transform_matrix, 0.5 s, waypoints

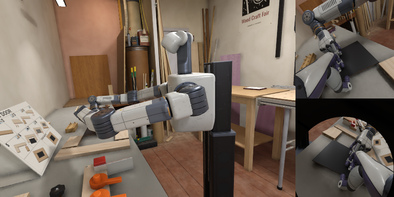R 614 -258 10, -23 5 -97, -21 97 10, 17, tips 17 23 108, 17 67 107, 6 43 74, -10 40 66, -21 39 59. L 591 -146 8, -19 -16 -97, -26 96 -11, 18, tips 17 -22 109, 17 -67 108, 6 -43 74, -10 -41 66, -21 -39 60. Base. Camera 210 778 386, 5 -98 -18, -100 -3 -8
right matrix: -0.949 -0.211 -0.234 0.614 -0.229 0.972 0.053 -0.258 0.216 0.104 -0.971 0.010; gripper: 0.017; thumb: 0.017 0.023 0.108; index: 0.017 0.067 0.107; middle: 0.006 0.043 0.074; ring: -0.010 0.040 0.066; little: -0.021 0.039 0.059
left matrix: -0.948 -0.257 -0.186 0.591 -0.229 0.960 -0.161 -0.146 0.220 -0.110 -0.969 0.008; gripper: 0.018; thumb: 0.017 -0.022 0.109; index: 0.017 -0.067 0.108; middle: 0.006 -0.043 0.074; ring: -0.010 -0.041 0.066; little: -0.021 -0.039 0.060
base: 0.000 0.000 0.000

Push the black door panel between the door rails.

right matrix: -0.951 -0.205 -0.233 0.612 -0.224 0.973 0.056 -0.250 0.215 0.106 -0.971 0.010; gripper: 0.001; thumb: 0.018 0.033 0.105; little: -0.021 0.039 0.060
left matrix: -0.952 -0.248 -0.180 0.590 -0.219 0.962 -0.164 -0.144 0.214 -0.116 -0.970 0.011; gripper: 0.003; thumb: 0.019 -0.031 0.106; index: 0.017 -0.067 0.107; middle: 0.006 -0.043 0.075
